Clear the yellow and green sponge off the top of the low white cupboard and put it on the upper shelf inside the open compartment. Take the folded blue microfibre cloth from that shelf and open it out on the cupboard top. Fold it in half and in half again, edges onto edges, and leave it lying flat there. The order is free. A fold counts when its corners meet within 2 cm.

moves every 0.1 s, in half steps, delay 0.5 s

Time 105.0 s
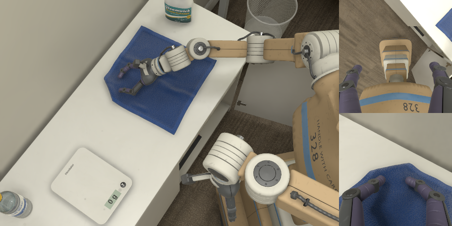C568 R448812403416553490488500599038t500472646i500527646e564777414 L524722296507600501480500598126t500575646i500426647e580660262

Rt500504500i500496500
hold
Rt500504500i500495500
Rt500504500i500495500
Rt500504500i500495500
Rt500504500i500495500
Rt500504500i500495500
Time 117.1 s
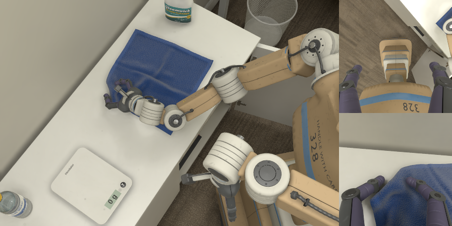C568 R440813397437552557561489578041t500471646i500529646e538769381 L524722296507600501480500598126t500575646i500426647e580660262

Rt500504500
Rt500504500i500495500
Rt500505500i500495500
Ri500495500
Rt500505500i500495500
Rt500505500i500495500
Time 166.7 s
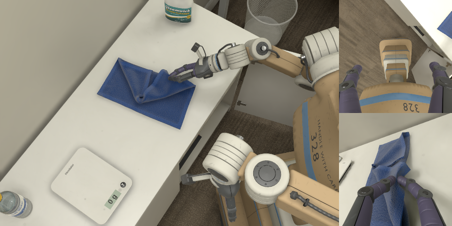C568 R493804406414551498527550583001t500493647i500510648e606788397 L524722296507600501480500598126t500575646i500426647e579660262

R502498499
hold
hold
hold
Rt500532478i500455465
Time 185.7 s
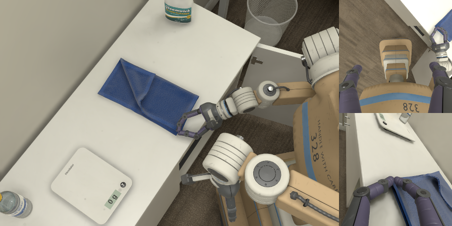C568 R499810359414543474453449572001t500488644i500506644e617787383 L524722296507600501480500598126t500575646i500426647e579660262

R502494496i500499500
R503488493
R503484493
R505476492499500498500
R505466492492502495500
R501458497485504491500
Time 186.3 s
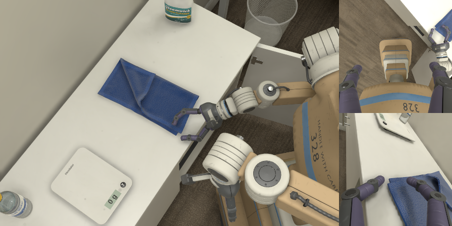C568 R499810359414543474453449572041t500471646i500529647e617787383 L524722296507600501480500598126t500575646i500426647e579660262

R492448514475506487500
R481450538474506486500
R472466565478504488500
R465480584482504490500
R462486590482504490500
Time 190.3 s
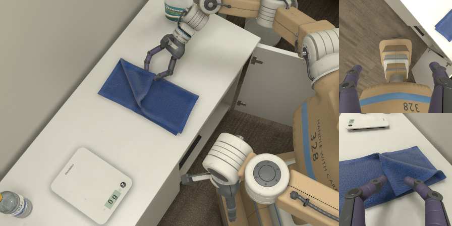C568 R475803410437556446434500576032t500476646i500524647e573759438 L524722296507600501480500598126t500575646i500426647e579660262

R504520500
R503518501497500499500
R504516500499500498500
R504506500499500498500
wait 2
R503502498504502502500
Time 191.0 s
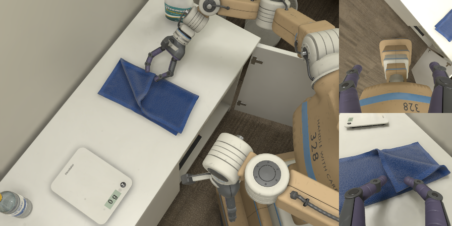C568 R476808410438556445435503576032t500476646i500524647e572760437 L524722296507600501480500598126t500575646i500426647e579660262

R502506496508502505500
R501502497505500504500
hold
hold
hold
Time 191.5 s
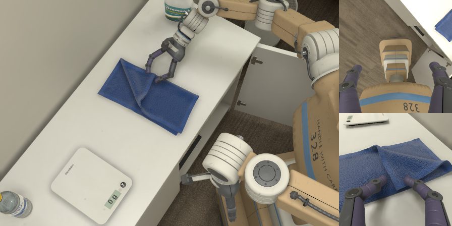C568 R476810411438556444435504576032t500476646i500524647e572761437 L524722296507600501480500598126t500575646i500426647e579660262

Rt500505500i500494500
hold
Rt500505500i500494500
Rt500505500i500494500
Rt500505500i500494500
Rt500505500i500494500
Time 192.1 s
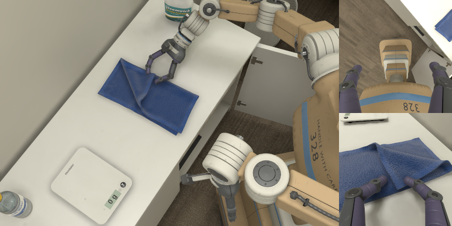C568 R476811410437556446435500576031t500476646i500524647e573761436 L524722296507600501480500598126t500575646i500426647e579660262

Rt500505500i500494499
Rt500505500i500493499
Rt500505500i500494500
Rt500505500i500495500
Rt500505500i500494500
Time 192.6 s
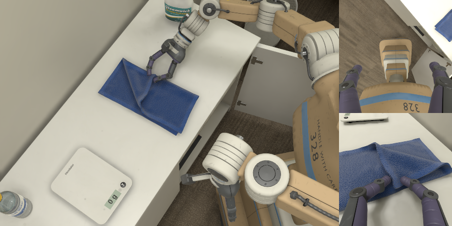C568 R476811410437556446435500576014t500484646i500515647e573761436 L524722296507600501480500598126t500575646i500426647e579660262

Rt500506499i500493499
Rt500507499i500492499
Rt500510496i500486494
Rt500524487i500467480
Rt500535477i500453463
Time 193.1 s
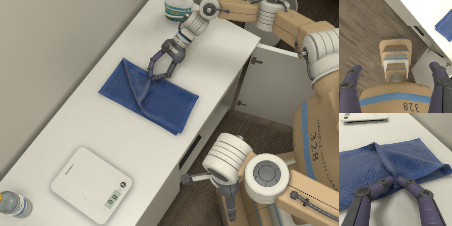C568 R476811410437556446435500576002t500490647i500509648e573761436 L524722296507600501480500598126t500575646i500426647e579660262

Rt500537474i500451459
hold
hold
R497480495
R490466495
R487458494
R487462494
R494476494
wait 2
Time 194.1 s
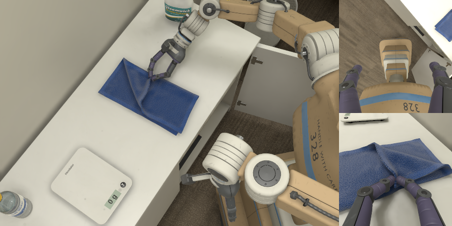C568 R475809410437556446435500576000t500492647i500508648e572760437 L524722296507600501480500598126t500575646i500426647e579660262

R503496501
hold
hold
R489484493494506502500
R474472488487514501500
R460462482480522498500
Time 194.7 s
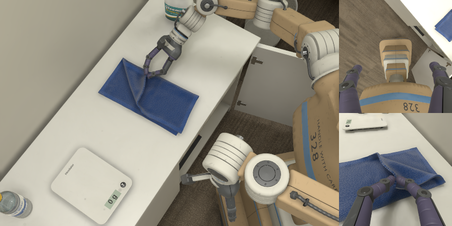C568 R473804409437556446435500576000t500492647i500508648e570759437 L524722296507600501480500598126t500575646i500426647e579660262

R449458480476526499500
R443464477474528500500
R437474476473530498500
R436488474472530497500
R435500475473530496500
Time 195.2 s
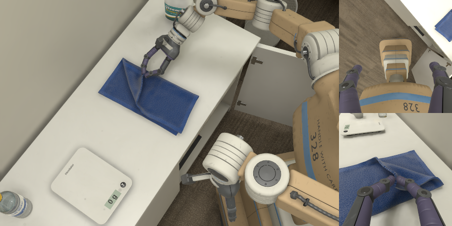C568 R468800408433552447440505580000t500492647i500508648e568761435 L524722296507600501480500598126t500575646i500426647e579660262

R437516476477530491500
R440530476481528486500
R446542478485526484500
R452548481488524484500
R463548483491518489500
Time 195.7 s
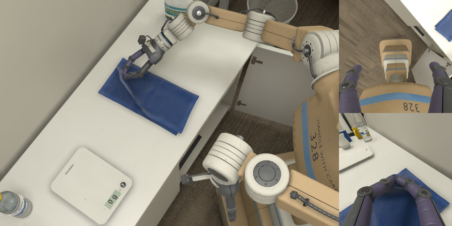C568 R451794403422542454463528589000t500492647i500508648e559767424 L524722296507600501480500598126t500575646i500426647e579660262

R477538491496510493500
R490522495
R501504497500502500500
R503498498
hold
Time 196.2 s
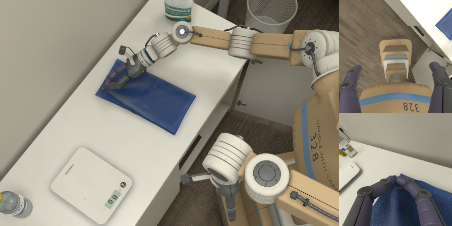C568 R436805398418546466489545589000t500493647i500508648e547768412 L523722296507600501480500598126t500575646i500426647e580660262

hold
hold
hold
Rt500534476
hold
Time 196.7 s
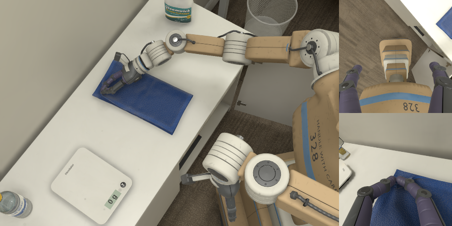C568 R433810397418547468492547588000t500494646i500508648e545767410 L524722296507600501480500598126t500575646i500426647e580660262

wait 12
Ri500452460
Rt500524484i500463473
R503494498t500499496i500492492
Rt500479500i500519499
Rt500475501i500525500
Rt500477501i500527501
Rt500491500i500516500
Rt500499500i500510500
R503498501t500502500i500508501
R500496500
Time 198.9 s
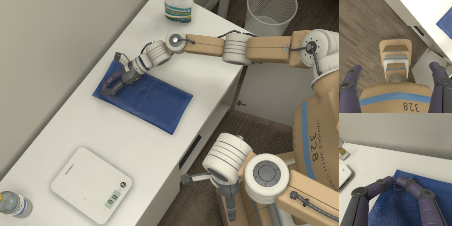C568 R433810397418547468492547588025t500477646i500518646e545767410 L524722296507600501480500598126t500575646i500426647e579660262

R499494498
R496488498
R493480497i500504501
R492468495507498503500i500503501
R493456497513494506500i500501501
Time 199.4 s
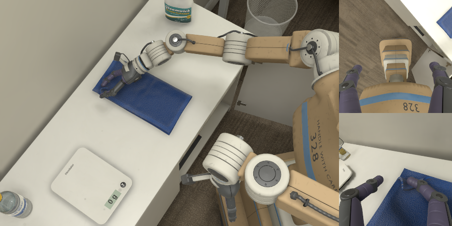C568 R433809397418547468492546588045t500469646i500531646e545767410 L524722296507600501480500598126t500575646i500426647e579660262

R503448498523488509500i500496500
R512446497528484511500i500495500
R531458497532484513500
R543468497532484513500
R553478497531484511500
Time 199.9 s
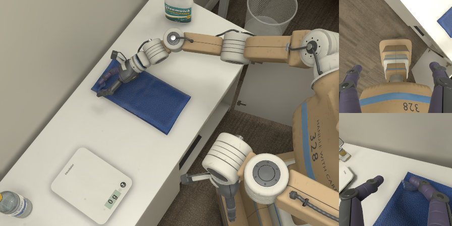C568 R431804396418547469490542590050t500469646i500535647e544765410 L523722296507600501480500598126t500575646i500426647e579660262

R553480497531484511500e545506538
R544484498525488510500e536500531
R531488497516492506500
R517494497507494503500
R506496498
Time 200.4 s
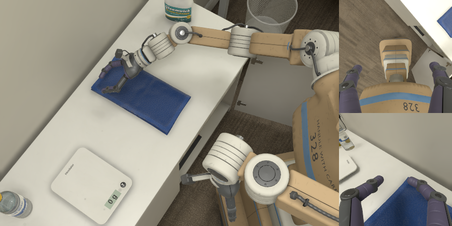C568 R439794396417547470474514595045t500469646i500531647e552768417 L524722296507600501480500598126t500575646i500426647e579660262

R502496499500500500500
hold
hold
R519498493500494500500i500499499
R537498488502488499500t500504499i500493498
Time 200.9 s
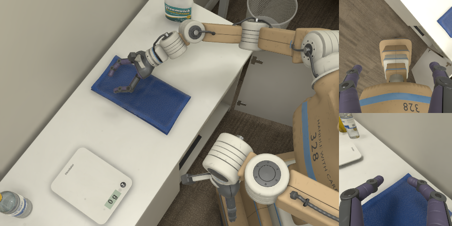C568 R445793396417547470467500594045t500469646i500531647e558768422 L524722296507600501480500598126t500575646i500426647e579660262

R561498480502482499500t500500501i500499500
R578500474502476499500t500504499i500493499
R587500469502472499500t500499501i500502501
R591500468502470496500
R591500468502468496500
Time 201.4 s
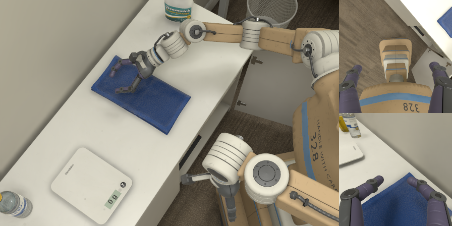C568 R449793395418547468463500593042t500470646i500529646e561768424 L524722296507600501480500598126t500575646i500426647e579660262

R593500467502468496500
R591500468501470497500
R591502468501470497500
R587502469501470497500
R576500471501474497500
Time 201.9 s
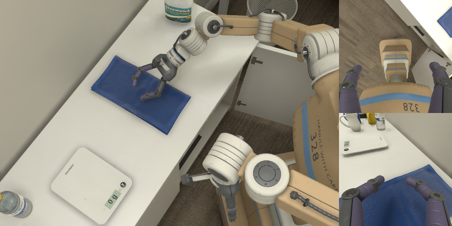C568 R471794387429550450442499581042t500470647i500528647e574767432 L524722296507600501480500598126t500575646i500426647e579660262

R555498479501480497500
R533498489502488499500
R516498495
R505498497500498500500
R502496499
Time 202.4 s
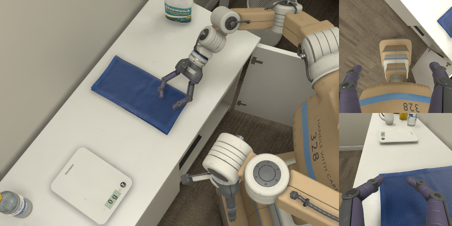C568 R494795379445552435423500564042t500470647i500529647e585764437 L524722296507600501480500598126t500575646i500426647e579660262

hold
R502500499
R499514498503498505500
R496534498507496512500
R496552498512496516500
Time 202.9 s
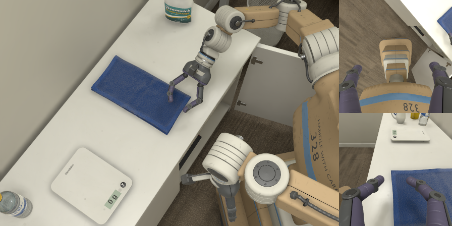C568 R498795377449553432420500560042t500470647i500529647e586763438 L524722296507600501480500598126t500575646i500426647e579660262

R494562499512496516500
R496554498507496512500
R499540498504498507500
R502528499
R503520498
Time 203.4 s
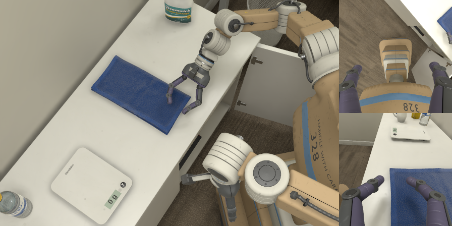C568 R497802377447553433419491558042t500470647i500529647e587766435 L524722296507600501480500598126t500575646i500426647e579660262

R502510499
hold
hold
Rt500500499
Rt500506500i500495500
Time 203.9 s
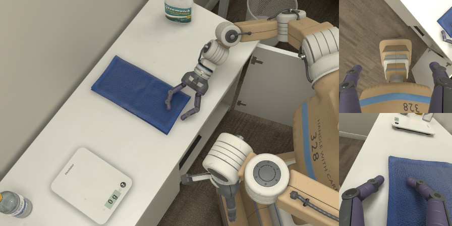C568 R496813377446552434418485555042t500470646i500529647e588770432 L524722296507600501480500598126t500575646i500426647e579660262

Rt500505500
Ri500495500
Rt500506500i500495500
Ri500495500
Rt500506500i500495500
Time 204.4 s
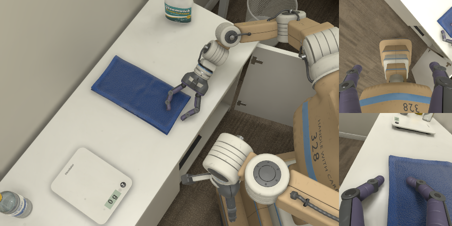C568 R496813377446552434418485556041t500471646i500528647e588770432 L524722296507600501480500598126t500575646i500426647e579660262

Rt500506500i500494500
Rt500506500i500494500
Rt500506500i500494500
Rt500506499i500494499
Rt500507499i500494499
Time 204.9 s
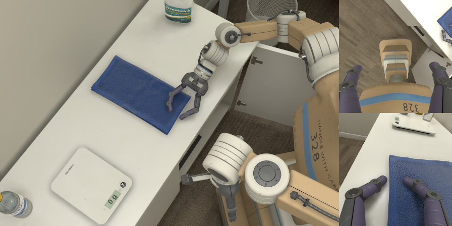C568 R496813377446552434418485555028t500476647i500521647e588770432 L524722296507600501480500598126t500575646i500426647e579660262

Rt500506499i500494499
Rt500505500i500494500
Rt500505500i500494500
Rt500505500i500494499
Rt500506500i500492499
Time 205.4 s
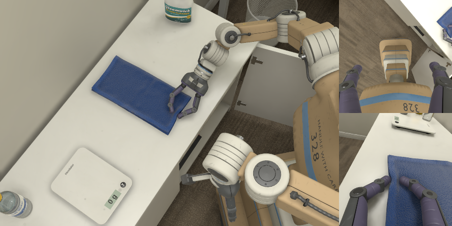C568 R496813377446552434418485556013t500484646i500514647e588770432 L524722296507600501480500598126t500575646i500426647e579660262

Rt500506500i500497499
Rt500507499
Rt500509496i500486494
R503500498t500521488i500467482
Rt500531479i500453466
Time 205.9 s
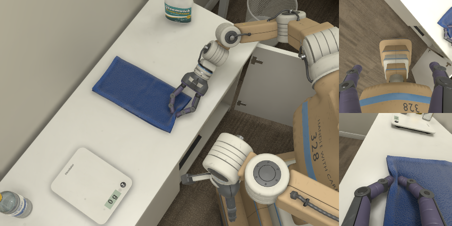C568 R496813377445552434418484556005t500490647i500511648e588770432 L524722296507600501480500598126t500575646i500426647e579660262

Rt500533476i500451461
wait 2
R500486500
R497470502
R492456505
R490450506
R493456504
R495466503
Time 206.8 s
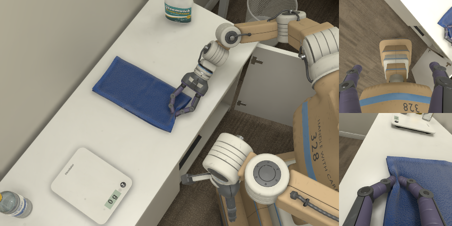C568 R496813377445552435418484556000t500494646i500510647e588770432 L524722296507600501480500598126t500575646i500426647e579660262

R498480501
hold
hold
hold
hold
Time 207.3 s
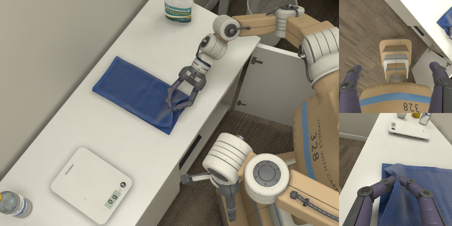C568 R494804379445552435418484556000t500494646i500510647e585766435 L524722296507600501480500598126t500575646i500426647e579660262

hold
R505512497
R508528495
R512534493
R514532491
R515526490
R515520490
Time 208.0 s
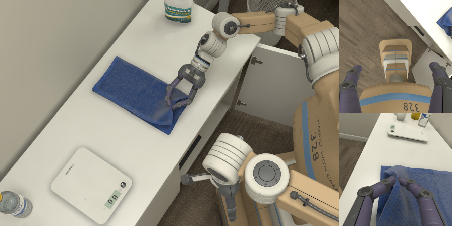C568 R493803379446552434418485556000t500494646i500510647e585766435 L524722296507600501480500598126t500575646i500426647e579660262

R510508494
R505500497
hold
hold
Rt500528480i500456467
